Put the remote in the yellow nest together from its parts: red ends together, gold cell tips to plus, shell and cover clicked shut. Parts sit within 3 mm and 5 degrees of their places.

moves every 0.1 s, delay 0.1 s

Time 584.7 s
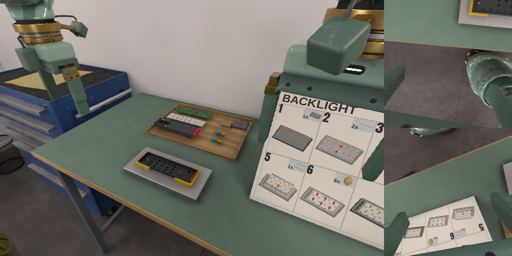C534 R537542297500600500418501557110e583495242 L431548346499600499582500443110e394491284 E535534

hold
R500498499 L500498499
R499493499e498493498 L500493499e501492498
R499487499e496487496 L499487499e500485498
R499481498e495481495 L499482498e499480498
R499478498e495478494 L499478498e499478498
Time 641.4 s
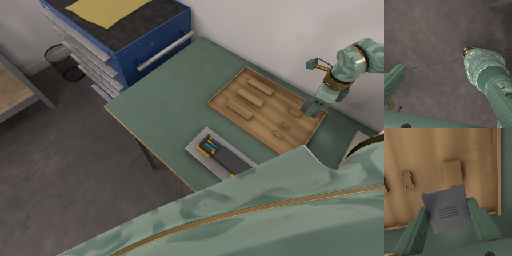C560 R599634345501600501562499578051e625538292 L357540255500600499592500539110e389481191 E477560

R436498478
R436500477
R436501477500501500500e480508532
R437501477e474507537
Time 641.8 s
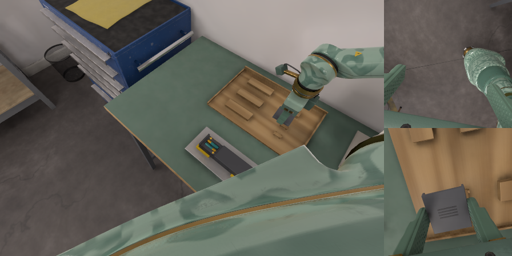C560 R572632336501600500564499577051e621540298 L357540255500600499592500539110e389481191 E477560

R437500478500502501500
R437500478
R437501477
R438502478500501500500
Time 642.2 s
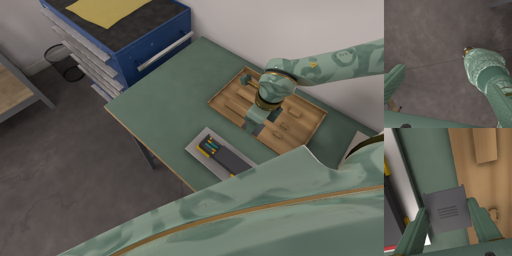C560 R545633326501600501566499576051e608544315 L357540255500600499592500539110e389481191 E477560

R441505479500502500500e445517533
R448508481e448516525
R465511487
R481512493
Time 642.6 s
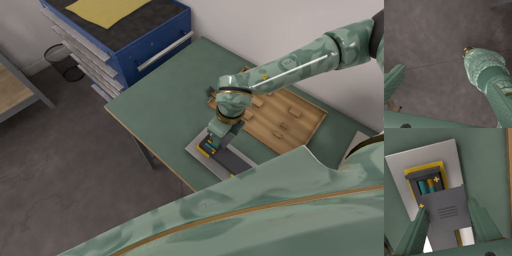C560 R521635318501600501567499574051e586551329 L357540255500600499592500539110e390481190 E477560

R493507497
R498502499
hold
hold
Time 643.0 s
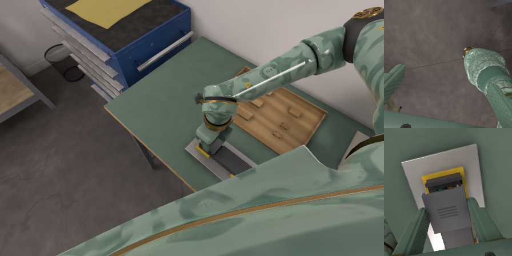C560 R515638316500600500567499574051e580555330 L357540255500600499592500539110e389481190 E477560

R501502501501500502500
R501504501503501504500
R501506500505501506500
R501507500506500506500
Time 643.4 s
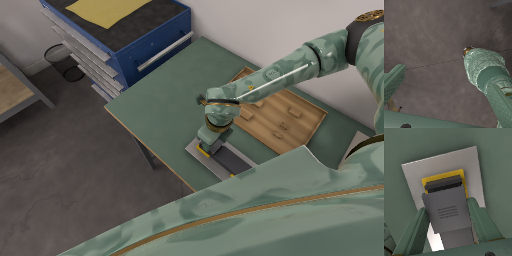C560 R515639316497600503568500574051e581555330 L357540255500600499592500539110e389481190 E477560

R501507500504500504500
R500507500
R501505500
R502502499
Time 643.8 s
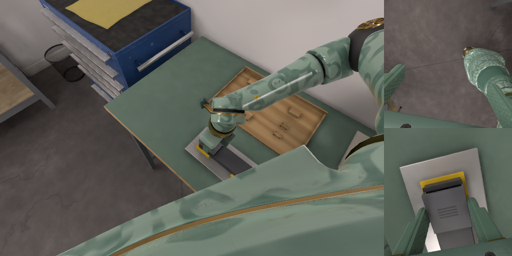C560 R515642316492599508568500574051e584558328 L357540255500600499592500539110e389481191 E477560

R502500498498500499500
R502501498497500497500
R501502499496500495500
R500503499495500495500
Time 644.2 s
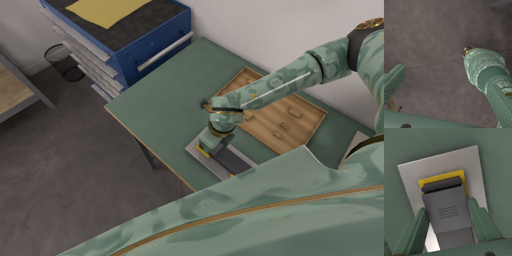C560 R516643316495600505568500574051e583558328 L357540255500600499592500539110e389481191 E477560

R500504500496500496500
R500504500498500497500
hold
hold
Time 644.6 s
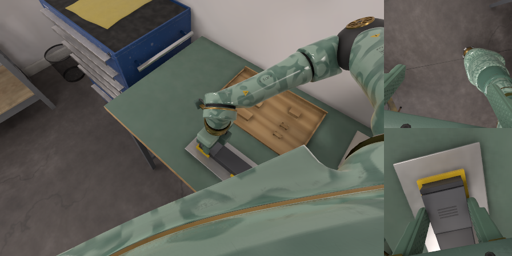C560 R516644316501600500567500574051e580558329 L357540255500600499592500539110e389481191 E477560

hold
R501503500
R501506500
R501509500
R501511500
R501511500
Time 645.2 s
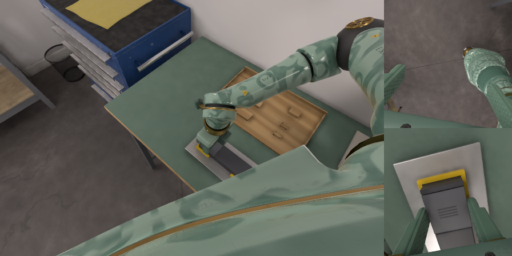C560 R516645316500600500567500574051e579559330 L357540255500600499592500539110e389481191 E477560

R501512500
R501513500
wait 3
R501506500
R501500500499500500512
R501499500
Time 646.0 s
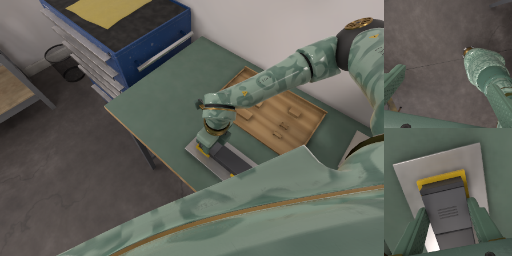C560 R516645316500600501567499574051e579559330 L357541255500600499592500539110e389481191 E477560

R500498500
hold
R500498500
R500494500
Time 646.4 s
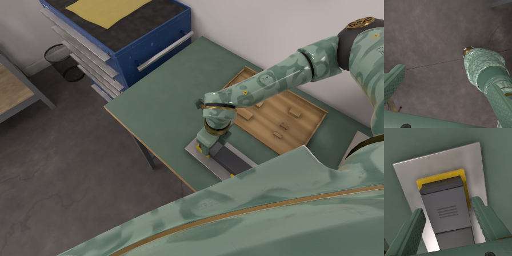C560 R516644316500600500567500574063e580558329 L357540255500600499592500539110e389481191 E477560

R500487500
R500475499
R498465498
R495460495
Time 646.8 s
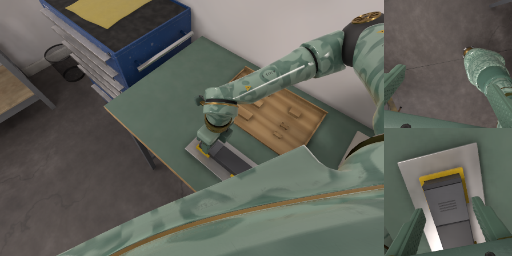C560 R516639316500600500567500574063e581555330 L357540255500600499592500539110e389481190 E477560

R492459491
R488462487
R487467485
R489476487
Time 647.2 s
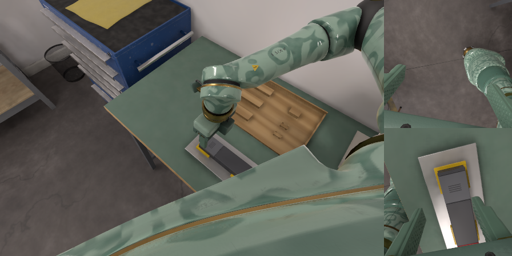C560 R513622313500600500567500574063e579548332 L357540255500600499592500539110e389481191 E477560

R492485492
R496493496
hold
hold
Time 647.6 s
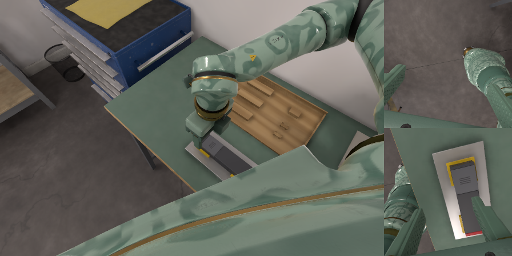C560 R509614309501600500567500574063e575545334 L357540255500600499592500539110e390481191 E477560

hold
hold
hold
hold
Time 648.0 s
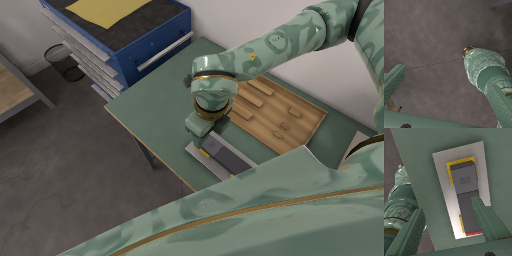C560 R509614309501600500567500574063e575545334 L357540255500600499592500539110e389481191 E477560

hold
hold
hold
hold
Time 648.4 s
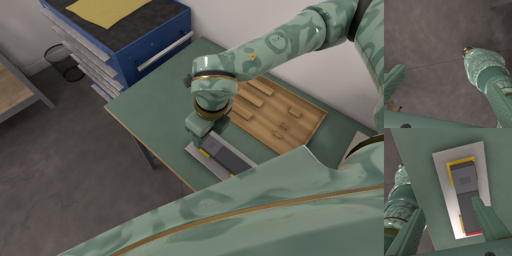C560 R509614309501600500567500574063e575545334 L357540255500600499592500539110e389481191 E477560

done
